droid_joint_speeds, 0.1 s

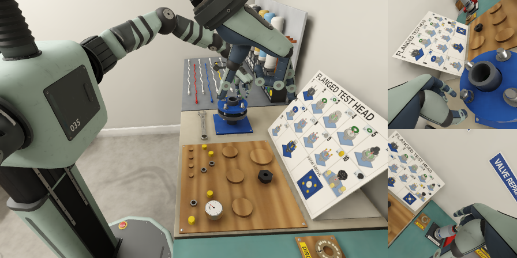R joints 149 21 64 95 71 -20 -18, 510 -103 426, -1 0 -100, 100 1 -1, 61, tips 13 -11 103, 13 89 104, 5 37 62, -9 34 56. L joints 117 57 16 60 1 -45 -87, 544 494 119, 0 -1 -100, -80 61 -1, 18, tips 12 -18 105, 13 -60 106, 5 -36 62, -8 -34 55. Torso joints 739. Base. Camera 464 -390 573, -14 79 -59, 99 13 -6

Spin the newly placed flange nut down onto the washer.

[-0.01, -0.01, 0.00, -0.02, 0.00, 0.00, 0.00, 0.25, 0.000, 0.000, 0.000, 0.000, 0.000, 0.000, 0.000, 0.000, 0.000, 0.000, 0.000, 0.000, -0.03, -0.01, 0.02, -0.03, -0.01, -0.01, 0.01, 0.78, 0.000, 0.000, 0.000, 0.000, 0.000, 0.000, 0.000, 0.000, 0.000, 0.000, 0.000, 0.000, 0.000, 0.000, 0.000, 0.00]
